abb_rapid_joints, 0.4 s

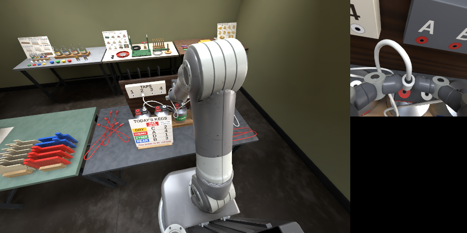R joints -14 18 -12 124 24 -11 69, 695 1 1077, 74 -7 -67, 4 -99 15, 12, tips 0 -19 158, 30 95 176, 0 16 160, -30 95 176. Torso joints 804. Base. Camera 15 142 1668, 62 -12 -77, -19 -98 0
MoveAbsJ [-13.8,18.1,-12.2,123.7,23.5,-10.9,68.5], vmax, fine, tool0;
g_MoveTo 11.6;
Set_thumb [0.0,-19.4,158.0];
Set_index [30.3,94.6,176.2];
Set_middle [0.0,15.5,160.1];
Set_ring [-30.3,94.6,176.3];
Set_torso [803.7];
Set_base [0.0,0.0,0.0];

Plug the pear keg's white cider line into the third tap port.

MoveAbsJ [0.3,14.6,4.1,126.3,1.2,-14.3,67.8], vmax, fine, tool0;
g_MoveTo 0.0;
Set_thumb [0.0,-6.4,151.1];
Set_index [30.3,94.6,176.1];
Set_middle [0.0,-3.6,149.0];
Set_ring [-30.3,95.2,176.6];
